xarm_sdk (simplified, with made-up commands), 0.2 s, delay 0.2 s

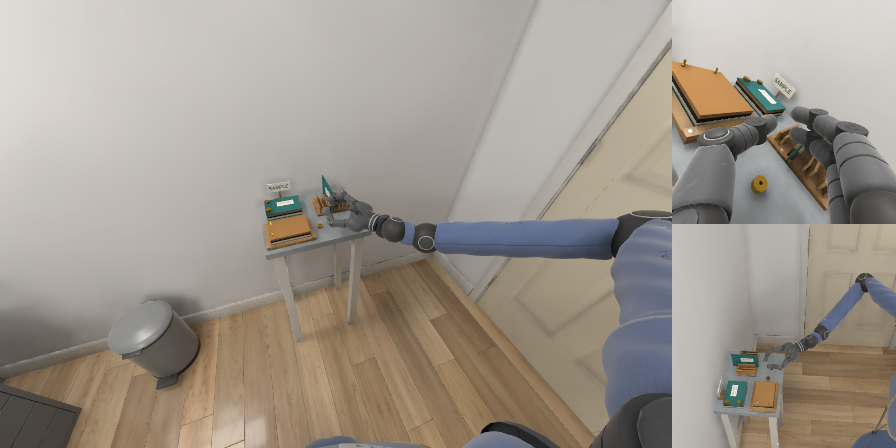R 816 -83 97, 73 67 -12, 62 -59 51, 16, tips 0 -20 177, 15 18 178, -15 19 178. Base. Camera 139 -18 589, 75 -10 -65, -13 -99 0
arm.set_servo_cartesian([816.1, -83.4, 96.5, 102.6, -58.2, 122.0])
arm.set_gripper_position(91)
arm.move_thumb(0.0, -20.3, 177.1)
arm.move_index(15.2, 18.4, 178.3)
arm.move_middle(-15.2, 18.7, 178.2)
base.move(0.0, 0.0, 0.0)

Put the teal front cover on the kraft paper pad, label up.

arm.set_servo_cartesian([828.0, -95.4, 81.0, 99.2, -74.2, 107.7])
arm.set_gripper_position(93)
arm.move_thumb(0.0, -20.9, 176.7)
arm.move_index(15.2, 18.3, 178.5)
arm.move_middle(-15.2, 18.7, 178.5)
base.move(-0.2, 0.1, 0.0)
